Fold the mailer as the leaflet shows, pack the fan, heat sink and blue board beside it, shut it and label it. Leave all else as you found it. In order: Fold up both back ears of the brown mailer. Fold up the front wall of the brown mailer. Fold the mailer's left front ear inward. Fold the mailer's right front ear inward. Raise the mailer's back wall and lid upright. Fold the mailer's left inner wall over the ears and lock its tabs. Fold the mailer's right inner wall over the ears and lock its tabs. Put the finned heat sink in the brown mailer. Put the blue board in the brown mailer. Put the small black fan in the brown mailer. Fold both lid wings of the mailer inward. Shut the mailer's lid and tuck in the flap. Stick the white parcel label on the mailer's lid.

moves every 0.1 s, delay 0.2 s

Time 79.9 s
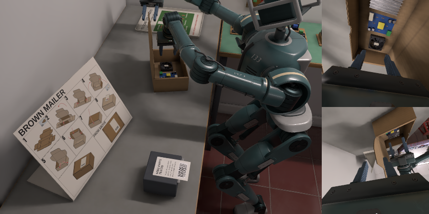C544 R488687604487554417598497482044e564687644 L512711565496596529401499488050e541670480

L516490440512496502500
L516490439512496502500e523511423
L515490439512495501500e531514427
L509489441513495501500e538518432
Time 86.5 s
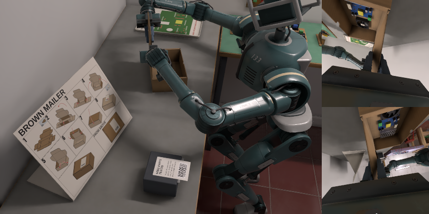C544 R490696568509553416599499510010e553691635 L494697540492553585401500490015e544689438

hold
hold
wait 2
R502500501500501500521 L501500500500498501521
R504500502500501500540 L503500500500498501540
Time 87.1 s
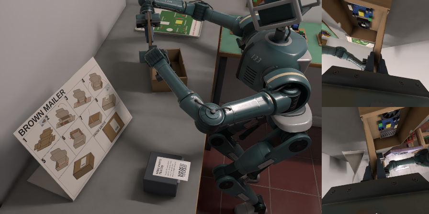C544 R490696568510553416599500511010e553691634 L494697540493553585400501492009e544689438

R506497506500501499538 L506497496500498500538
R507493511 L509493490
R506486522 L510486479
R503478533500500501503 L510479468500500500505
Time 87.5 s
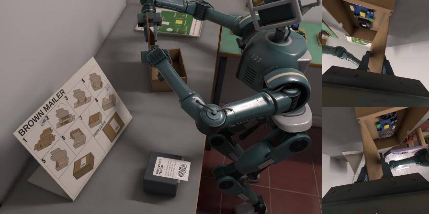C544 R492695570509553416599499511035e554691636 L496696539492553585400501490035e545689436

R500469539501501502500 L508474457
R498463537503502504500 L502478452500500500460
R497454522508505510500 L487502459500500500460
R497446506512508515500 L472529473500500500465
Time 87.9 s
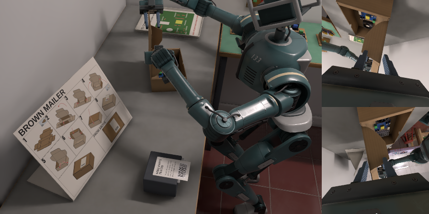C544 R493684585507554416600501509043e557687638 L500687523491553584401501489040e550686426

R497442497514509518500 L470546493
R497443493515509519500 L477551510
R498450484515510519500e504465492 L488551526e490519515
R500459473515510520500 L496549537
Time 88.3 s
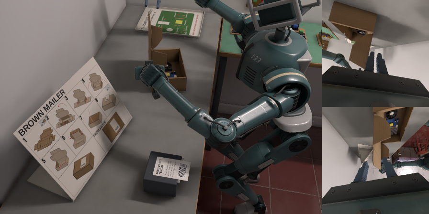C544 R492660587484568428597524500043e557674637 L489700515492552585401501490004e552692424

R503471463514510520500 L500547541
R503483454513509519500 L501544538499500501500
R501490451514509518500 L500526523
R498495450514509518500 L500508507
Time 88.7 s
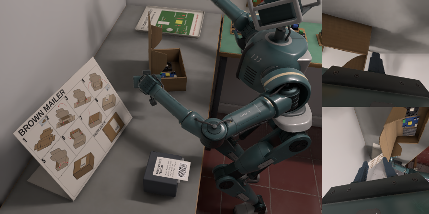C544 R493644574453572449586552495043e559661633 L488721531492553585401501490000e548701432

R491504452514509519500
R482515456514509520500 L501500500
R476521461514509519500
R475521467513509517500
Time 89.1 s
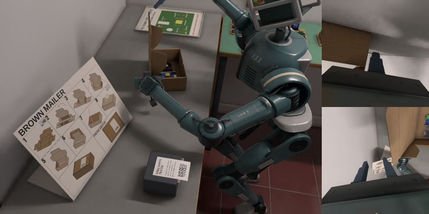C544 R490644553428564473567574498043e555653624 L488725534491553584401500490000e546704436

R483514480508506511500
R493506493503502505500
R499501500
hold
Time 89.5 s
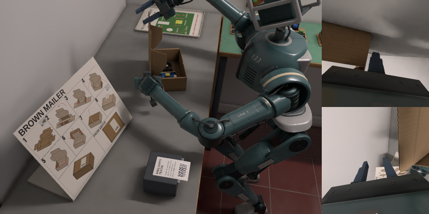C544 R481652541414551491550586505043e550651612 L488726534491553584401500490000e546704436

hold
R497511503500502498500 L502500503500501500500
R497520506500503497500 L503500506500503500500
R509515506500502499500 L502500505
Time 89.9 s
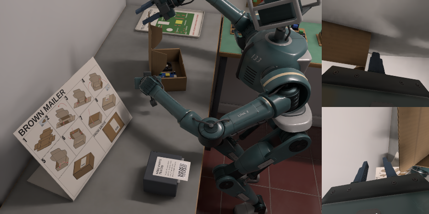C544 R481652541414550491550586505043e549651612 L488725534491553584400500490000e546704436

R523505504500501503500 L501500502
R526501502500500508500
R522503501499500512500
R521508501499500511500e507501513
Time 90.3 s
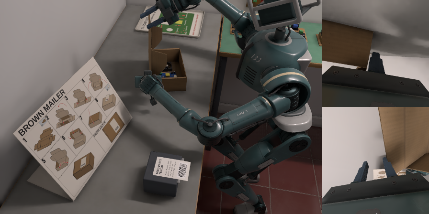C544 R487658543413549494549587503042e550653615 L489725536494553585400500493000e546704437

R522513501499500508500
R519521501500500502500
R514528501501500495509
R506533500501500485500
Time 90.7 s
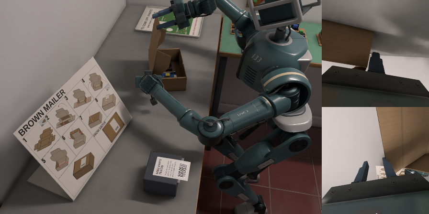C544 R497659544406533493533594502040e553653621 L489725536494553585400500493000e546704437

R499533500501500477519
R495532499502500469500
R492535499503500463500
R495535499503500461496
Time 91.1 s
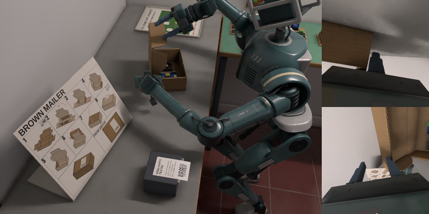C544 R500670544417555494555584504060e552655621 L489725536494553584400500493000e546704437

R504531500503500464483
R519528501502499474500
R532527502501499484500
R534537503501500492500
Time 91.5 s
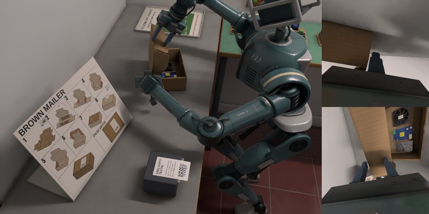C544 R501682544455589497589545506045e547657614 L489725536494553584400500492000e546704437

R527546502501500497500
R519553501501499500503e501516514
R511555501501500501506
R505550497500500502500
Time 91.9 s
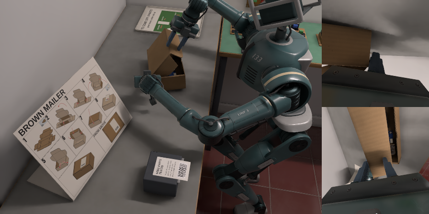C544 R517691546458591497591542506042e548660618 L487725536492553584400499491000e546704438

R505534498499500504495
R508521500
R509515500500500500531
R514511500
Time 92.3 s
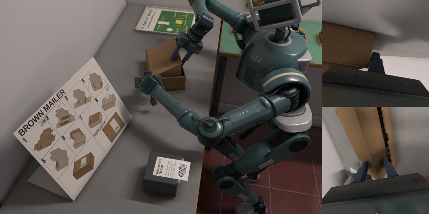C544 R521708545453588497588548506045e548666622 L489725536493553584400500492000e546704437

R517510501500500499500
R512514501500500495500
R504517500500500492500
R500518500501500491500
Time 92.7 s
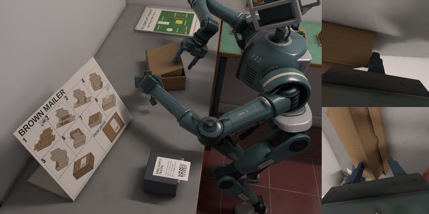C544 R527713546453588497588547506074e547667622 L489725536494553585400500493000e546704437

R499516500501500491500
R499511500500500494500
hold
hold
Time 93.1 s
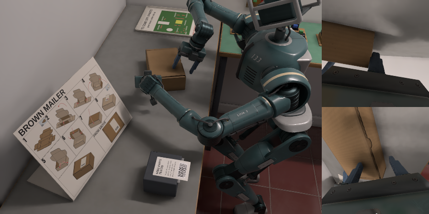C544 R527720546465594498593535507076e546671622 L489725536494553584400500493000e546704437

hold
R497482503500497500500 L498481481500498500500
R494466508501494499500 L497463461500496501536
R491466523503490499500 L503462449498496504500
R486476540504487498500 L510475446496498507500
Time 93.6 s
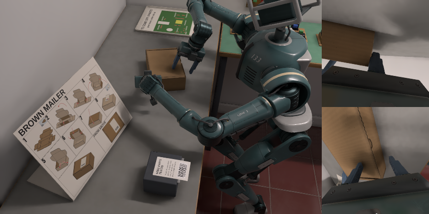C544 R526718546466594497594534508076e547671623 L488723533493553584400500491000e547703435

R483485551505485498500e530506537 L516485444495499510500
R483490554505484498500e531508533 L520492442494500512500
R483492555506483498500e530511530 L522495440493501513500
R482492556506483497500e527510524 L523496441493501512500
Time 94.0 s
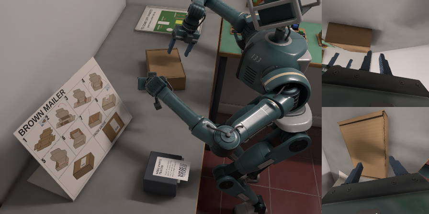C544 R521706562469595495591531527076e557670635 L492710509483556581401489487028e557697417

R482492556506483497500 L523496441493500512500
R483492556506483498500 L522497441493500513500
R482492555506483498500 L522496441493501513500
R482492555506483498500 L523496441493501513500
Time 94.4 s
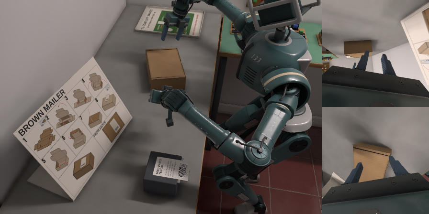C544 R513702587474596495582525552076e569675646 L502708483472560575406469489036e577695401

R482492555507483498500 L522496441493501513500
R484492552506484498500 L522495441493500512500
R490495532504490498500 L522495441493500512500
R496499510 L522496441493500513500
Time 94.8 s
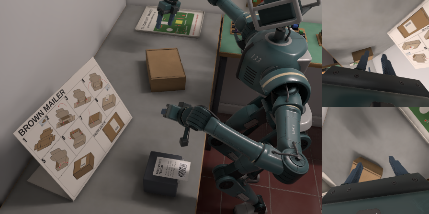C544 R505699612478597496566518573076e574677650 L512706457460560569414450494036e602691392

L522496441493500513500e546486502
L522495441493501513500e540490505
L522495441493501513500e534494506
L522496441493500512500e527497506
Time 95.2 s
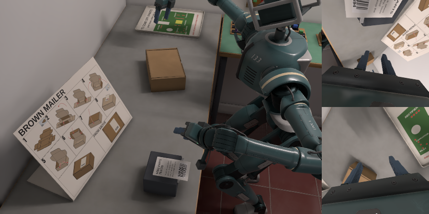C544 R503697620480598497560515579076e574677650 L522703431448558563425433500036e624684391

L521496443493500512500
L520497448494500511500
L512498467496500507500
L504499487498500503500
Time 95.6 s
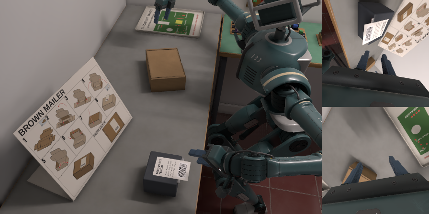C544 R503697620480598498560514579076e574677650 L532701405438553558440421508036e638683394

L500500498
L500500500
hold
hold
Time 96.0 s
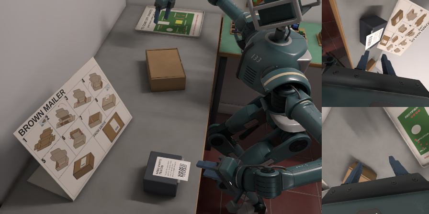C544 R503698620480598498560514579076e574677650 L535700396434550556445417510036e640683394

L495517508
L490533514500500500488
R500500500 L487537516
L485532515
L482521511
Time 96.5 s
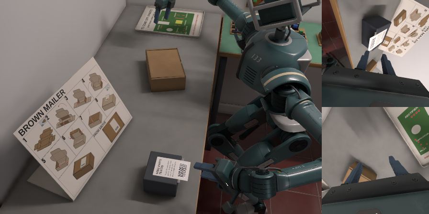C544 R503698620480598498560514579076e574677650 L533708399434550556445417510032e640683394

L480508506500500500476
L485498503
L493491501
L498492500
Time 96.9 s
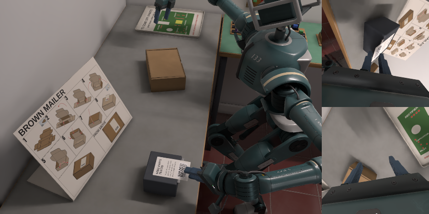C544 R503697620480598498560514579076e574677650 L525717404434550556446417510015e634684393

hold
L500500500
hold
hold
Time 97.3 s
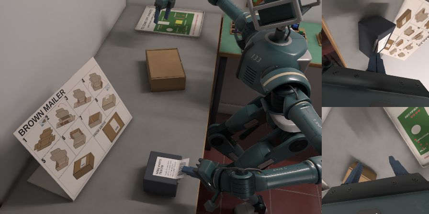C544 R503698620480598498560514579076e574677650 L523715404434550556446417510000e632684392

L510487498
L520475496
L525466498
L521465505500499500500
L503470524500498500500
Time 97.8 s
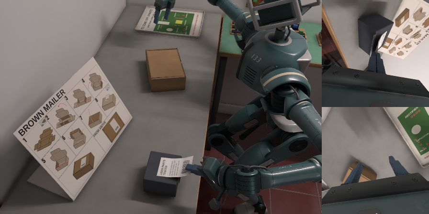C544 R503697620480598498560514579076e574677650 L527709403434550556445417510000e636683393

L485477544500497500500e493500498
L475482553500497499500
L472483554500497500500
L472484555501496500500
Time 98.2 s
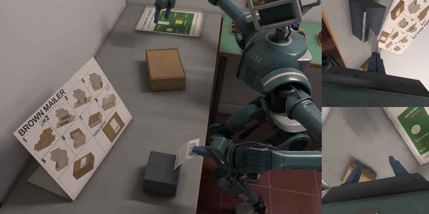C544 R503697620480598498560514579076e574677650 L529696413433551554445417509000e639682394

L472484555501496500500
L472484555501497500500
L472485555501497500500
L472485554501496501500e431515505
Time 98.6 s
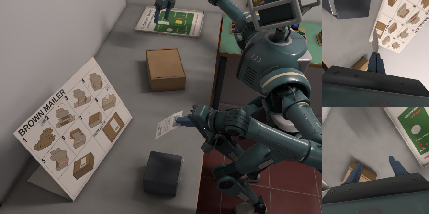C544 R503697620480598498560514579076e574677650 L517689438430551550444417506000e624684391

L472484554501495501500e429508514
L474485555500496500500e429502522
L477487557500496500500e435496526
L489494559501496500500e445494529
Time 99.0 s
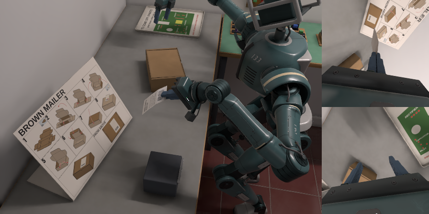C544 R503697620480598498560514579076e574677650 L504682462427551546444417503000e594690393

L502501561501496500500
L513507560500496500500
L519511559500496500500
L521512559500496500500
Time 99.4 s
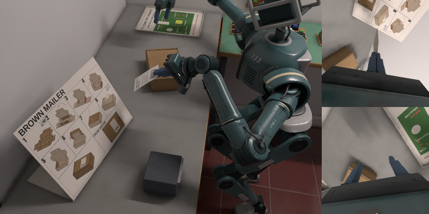C544 R503697620480598498560514579076e574677650 L499679488425551542444417499000e569688406

L521512559500496500500
L521513559500497500500
L521512558501497500500
L520512557501497499500
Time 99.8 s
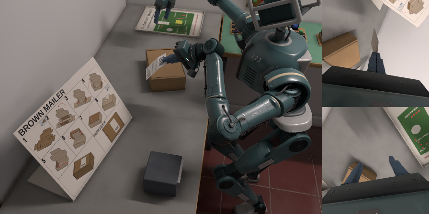C544 R503697620480598498560514579076e574677650 L508684514422551537444417496000e551685425

L519510552500497499500
L512507533500498500500
L505503513
hold
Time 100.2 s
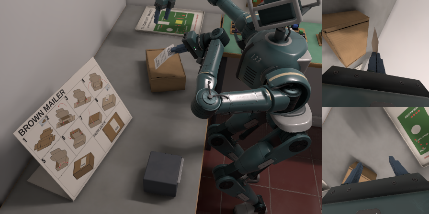C544 R503698620480598498560514579076e574677650 L517689539420551533444417493000e540681451

hold
hold
hold
L496505518
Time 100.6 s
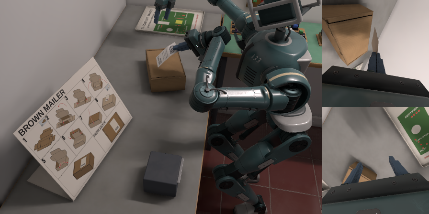C544 R503697620480598498560514579076e574677650 L518690542420550533445417493000e540680455

L492510536500499500500
L491512542
L492512538
L497517523
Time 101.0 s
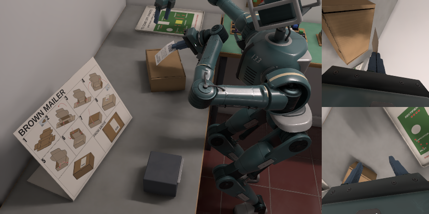C544 R503697620480598498560514579076e574677650 L516692550420551532445417492000e539680462

L502523508500500500500
L507529502
L510533502
L509529501
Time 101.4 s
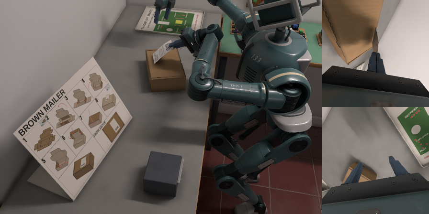C544 R503698620480598498560514579076e574677650 L514700561420551531445417492000e538683472

L506521500500500500516e500504501
Le500498500
L501500500500500500514
L500497500
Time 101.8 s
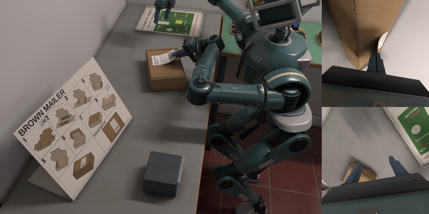C544 R503697620480598498560514579076e574677650 L518712561420550532445417492005e538688473

L503495501
L511490502e501487506
L519486502e502477508
L515489502e502480506
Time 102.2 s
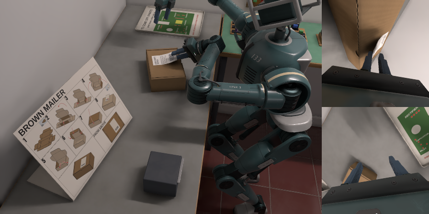C544 R503698620480598498560514579076e574677650 L519711561420550532445417492019e538687473

L506496501
L501499500
hold
L500500500
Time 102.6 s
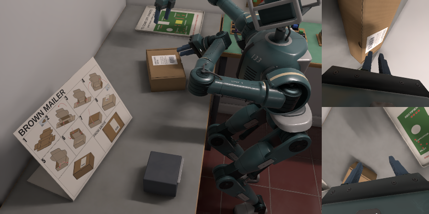C544 R503698620480598498560514579076e574677650 L524707562420550532445417492019e539680475

hold
L497501502500500497481
L487506510502500483500
L478512517504501470500
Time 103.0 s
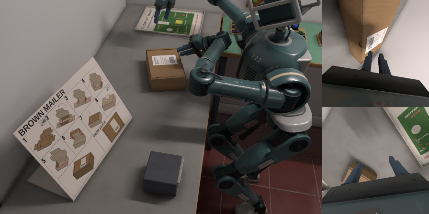C544 R503697620480598498560514579076e574677650 L524707562420551532444417492019e539680476

L479520512504501477500
L486524503
L493518499
L497506500
